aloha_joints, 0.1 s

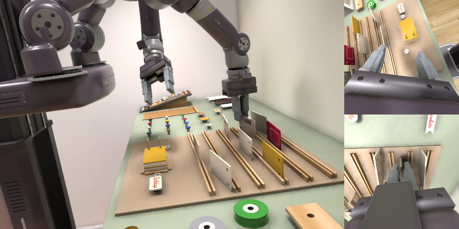R joints -19 52 35 48 0 46 -78, 538 -24 58, 0 0 -100, 99 13 0, 14. L joints -17 30 16 137 108 46 -35, 288 -39 168, -2 -71 -70, -84 39 -38, 70. Torso joints 750. Base. Camera 275 -832 292, 5 97 -23, 99 -9 -12
[-0.293, 0.522, 0.271, 2.389, 1.877, 0.804, -0.612, 0.75, -0.335, 0.904, 0.604, 0.833, -0.006, 0.797, -1.357, 0.15, 0.750, 0.000, 0.000, 0.000]

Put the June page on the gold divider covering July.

[-0.293, 0.523, 0.271, 2.388, 1.876, 0.804, -0.611, 0.75, -0.337, 0.908, 0.601, 0.829, -0.006, 0.801, -1.356, 0.00, 0.750, 0.000, 0.000, 0.000]
